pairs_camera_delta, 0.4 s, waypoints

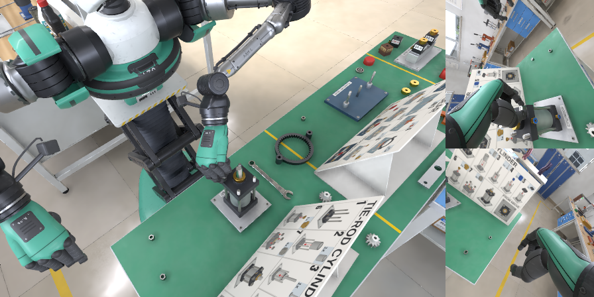R -287 195 535, 7 59 81, 71 54 -45, 21, tips 15 22 124, 15 72 125, 6 43 74, -10 40 67, -22 39 60. L 0 67 676, 42 67 62, 45 -74 50, 1, tips 15 -35 124, 17 -58 126, 7 -45 63, -10 -43 56, -22 -42 51. Base. Camera 733, -8 -60 -80

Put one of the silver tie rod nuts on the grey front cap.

R: position x=-1 y=+1 z=+0 rotation rx=+0.1 ry=+0.0 rz=+0.1 grip=+1 thumb thumb_x=+0 thumb_y=+0 thumb_z=+0 index index_x=+0 index_y=+0 index_z=+0 middle middle_x=+0 middle_y=+1 middle_z=+0 ring ring_x=+0 ring_y=+0 ring_z=+0 little little_x=+1 little_y=+0 little_z=-1 | L: position x=+1 y=+0 z=+1 rotation rx=+2.6 ry=+19.9 rz=+27.3 grip=-1 thumb thumb_x=+2 thumb_y=-15 thumb_z=-5 index index_x=+2 index_y=+14 index_z=-5 middle middle_x=+0 middle_y=+0 middle_z=+0 ring ring_x=+0 ring_y=+0 ring_z=+0 little little_x=+0 little_y=+0 little_z=+0 | base forward=+0 left=+0 turn_left=+0.0
